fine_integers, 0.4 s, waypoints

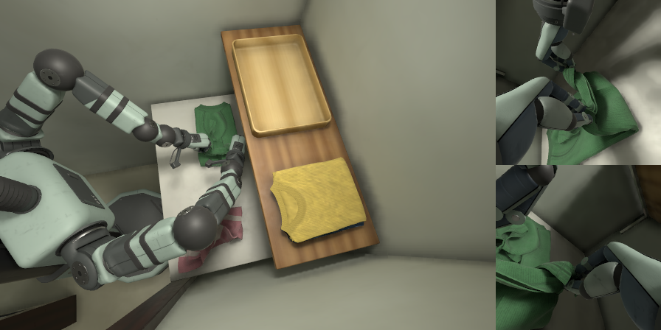R 607 -147 102, 27 19 -94, 78 52 33, 1, tips 11 29 105, 18 41 105, 4 45 106, -11 38 102. L 496 -83 104, 7 -3 -100, -90 42 -8, 0, tips 11 -32 105, 14 -44 106, 4 -44 105, -11 -38 103. Base. Camera 321 -391 965, 29 17 -94, 72 -68 10
60695,-14673,10235,13930,26093,4517,121,1069,2935,10501,1844,4127,10522,440,4505,10592,-1058,3826,10227,49643,-8315,10435,-16620,26070,-951,0,1108,-3158,10548,1401,-4428,10583,370,-4384,10546,-1059,-3778,10256,0,0,0

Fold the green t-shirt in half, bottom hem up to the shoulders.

60172,-16104,10235,14356,25823,4481,0,1455,5272,9588,1595,2776,9939,429,3716,10184,-1050,3791,10212,49394,-9454,10435,-16240,26323,-939,0,1457,-5640,9478,1591,-3009,10009,399,-3799,10234,-1055,-3843,10247,18,-452,331
